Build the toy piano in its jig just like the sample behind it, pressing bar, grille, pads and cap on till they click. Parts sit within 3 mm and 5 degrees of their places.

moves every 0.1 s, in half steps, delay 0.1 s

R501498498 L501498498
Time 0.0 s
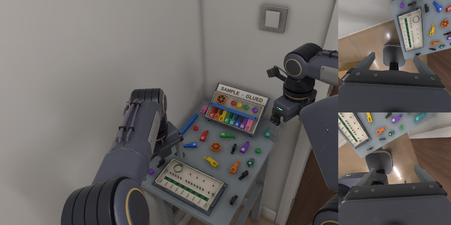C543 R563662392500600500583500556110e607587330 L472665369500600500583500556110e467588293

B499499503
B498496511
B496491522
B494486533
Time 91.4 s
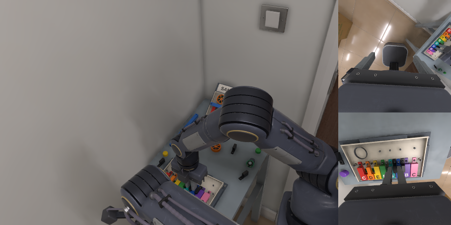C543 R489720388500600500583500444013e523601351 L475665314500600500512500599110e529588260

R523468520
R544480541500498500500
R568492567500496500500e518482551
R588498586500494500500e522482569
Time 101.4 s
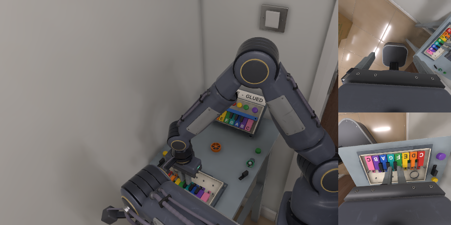C543 R486716391500600500418500557013e535596386 L475665314500600500512500599110e529588260

R601494516500520500500
R619498521500522500500
R623498521500524500500
R623498521500524500500
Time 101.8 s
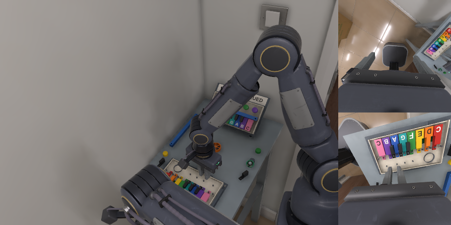C543 R505715395500600500426500567013e548590388 L475665314500600500512500599110e529588260

R622498519500524500500
R611500518500522500500
R592504516501518497500
R565508511501512497500
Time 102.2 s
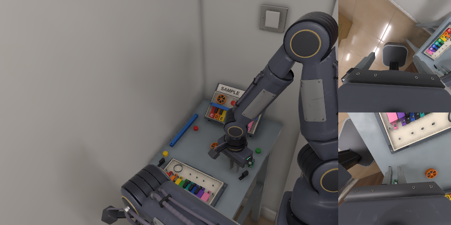C543 R529715399499600500438500579013e565586390 L475664314500600500512500599110e529588260

R536508505
R514506502500502500500
hold
hold
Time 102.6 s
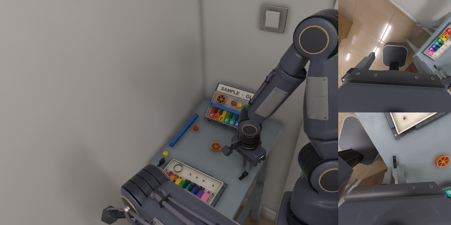C543 R538716401500600500443500582013e569586391 L475665314500600500512500599110e529588260

hold
hold
R499504498500500500506
R499510498
R499516498
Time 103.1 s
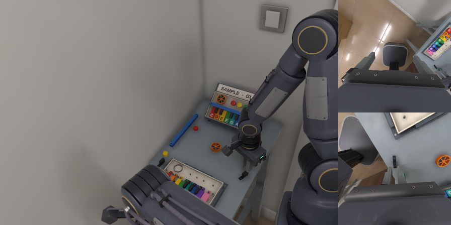C543 R538717401500600500443500582013e568586391 L475665314500600500512500599110e529588260

R501520497
R502524499
R502524499
R500518500
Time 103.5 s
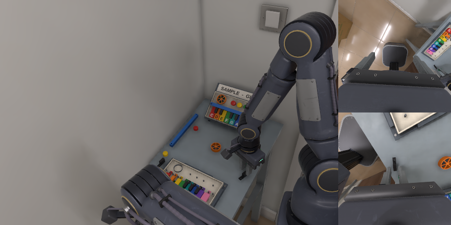C543 R538721401500600500443500582019e561588392 L475665314500600500512500599110e529588260

R501512497
hold
R502500499
hold
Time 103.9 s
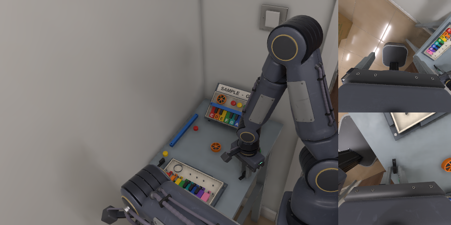C543 R538724401500600500443500582019e556590394 L475665314500600500512500599110e529588260

hold
R502500499500502500481
hold
hold
R501498497
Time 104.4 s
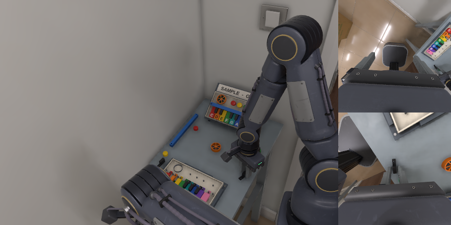C543 R538724401500600500444500583019e556590394 L475665314500600500512500599110e529588260

hold
hold
R502496499
R500486500501500502500
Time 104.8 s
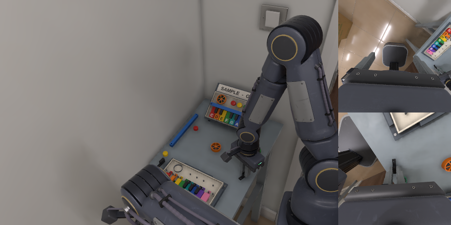C543 R538724401500600500444500583009e556590394 L475665314500600500512500599110e529588260

R500476500
R499464498500502500500
R495458498500508500500
R479466497500528500500
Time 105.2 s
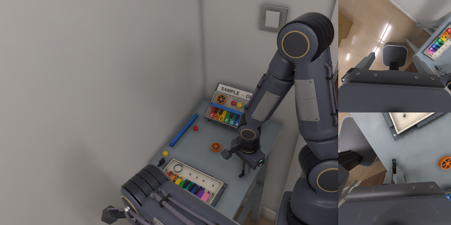C543 R537720401500600500444500583009e563587392 L475665314500600500512500599110e529588260

R461478497500552500500e490496483
R440490495500578500500
R427496495500594500500
R422498495500602500500
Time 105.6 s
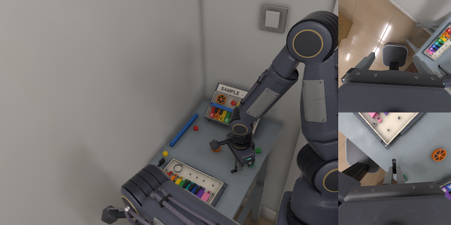C543 R529715400500600500476500597009e563586388 L475665314500600500512500599110e529588260

R418498495501606502500
R415498494501608502500
R417498493499606503500
R420498494499606503500
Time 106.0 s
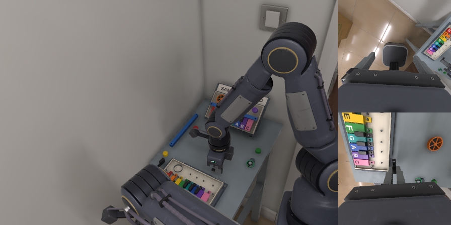C543 R510715399500600501557499582009e544589379 L475665314500600500512500599110e529588260

R420498494499606503500
R418500495500606500500
R416500496500608500500e428538437
R418498495501606502500e432544437
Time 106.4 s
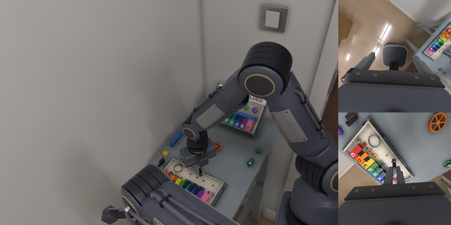C543 R493715398501600500598499519009e529596367 L475665314500600500512500599110e529588260

R422498495501600502500e442544444
R436502495501586502500e451544457
R450506497501568502500e458540469
R472508498499540503500e474526483
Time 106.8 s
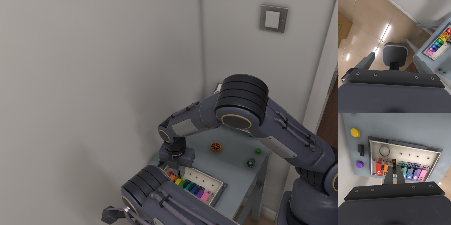C543 R479715398500600500591500460009e521603359 L475665314500600500512500599110e529588260

R488508499498518501500e485514496
R498504501
hold
hold
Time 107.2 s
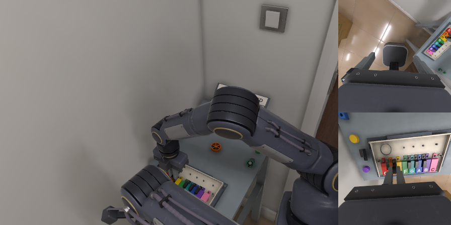C543 R475717398500600500582500443009e517606357 L475664314500600500512500599110e529588260

hold
R504504498501498502500
R504508500
R504510500500498500500
R503510501
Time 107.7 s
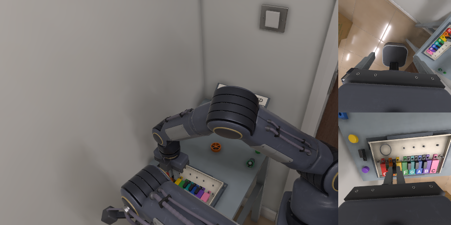C543 R475718398499600500583501444009e517606357 L475665314500600500512500599110e529588260

R502510499
R501510497
R502498499
hold
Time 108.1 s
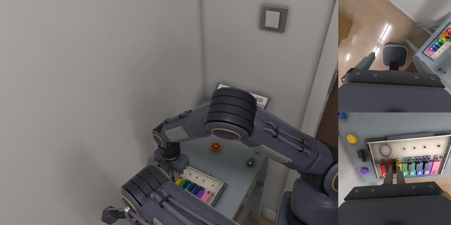C543 R475719398500600501583500444009e516607357 L476664314500600500512500599110e529588260

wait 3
R502498499
hold
R502496499
R502490499
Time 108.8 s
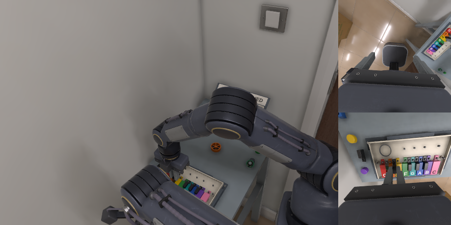C543 R475719398500600500583500444009e516607358 L475665314500600500512500599110e529588260

R501490497
hold
R502502499
R502506499
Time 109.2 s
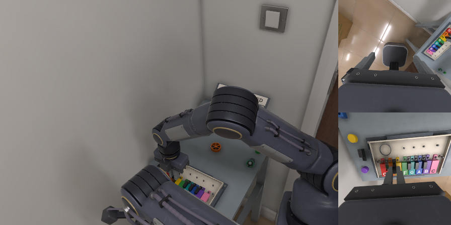C543 R475718397500600500583500444009e517606357 L475665314500600500512500599110e529588260

R502510499
R500510500
R500510500
R501510497
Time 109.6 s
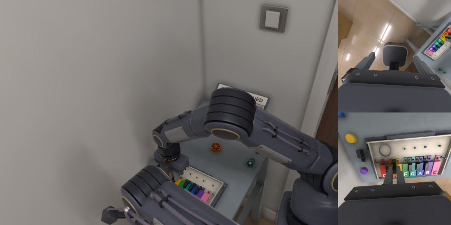C543 R475720397500600500583500444009e516607358 L475665314500600500512500599110e529588260

R501508497
R502504499
hold
hold
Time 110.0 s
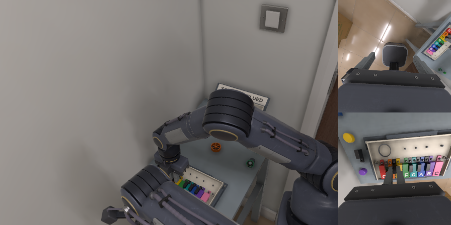C543 R475722397500600500583500444009e515608358 L475665314500600500512500599110e529588260

hold
R502498499500502500510
R502498499500502500509
hold
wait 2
